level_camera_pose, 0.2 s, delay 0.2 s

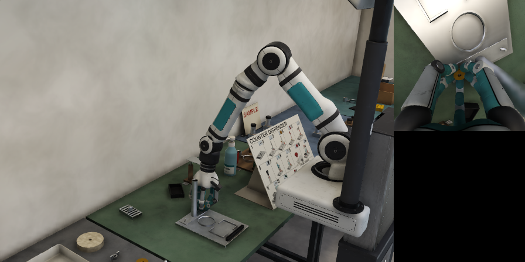R 48 912 1509, -10 99 -13, -88 -3 47, 18, tips 0 -17 146, 16 -7 146, 12 12 147, -9 14 146, -17 -4 146. Base. Camera 943, 1 37 93, 100 -3 0
R512728627490599487412497547018t500500500i500500500m500500500r500500500l500500500 B500500500

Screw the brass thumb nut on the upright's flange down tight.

R512728627490599487412497548021t500499500i502499500m501502500r500501500l498500500
